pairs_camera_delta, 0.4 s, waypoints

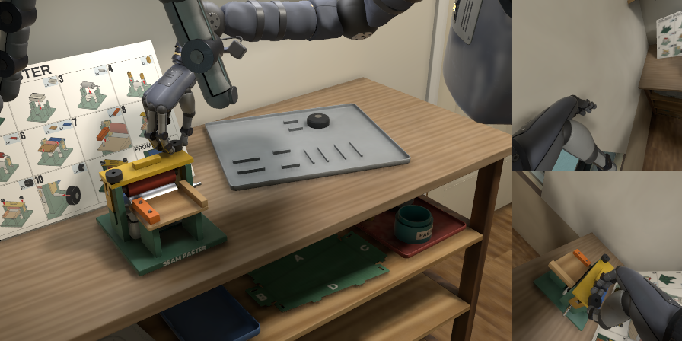R -145 -50 1074, 4 88 48, -70 36 -61, 21, tips 15 29 124, 23 64 125, 6 66 125, -10 40 65, -21 39 59. L -77 -44 303, 4 87 48, 99 2 -12, 96, tips 15 12 123, 21 -106 124, 4 -106 125, -13 -107 122, -28 -104 102. Base. Camera 619, -4 -87 -48

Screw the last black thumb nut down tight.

R: position x=+0 y=+0 z=-1 rotation rx=+0.2 ry=+4.5 rz=+2.4 grip=-18 thumb thumb_x=+4 thumb_y=+32 thumb_z=-13 index index_x=-2 index_y=-15 index_z=-5 middle middle_x=-1 middle_y=-16 middle_z=-7 ring ring_x=+0 ring_y=+0 ring_z=-4 little little_x=+1 little_y=+1 little_z=-4 | L: position x=+0 y=+0 z=+0 | base forward=+0 left=+0 turn_left=+0.0
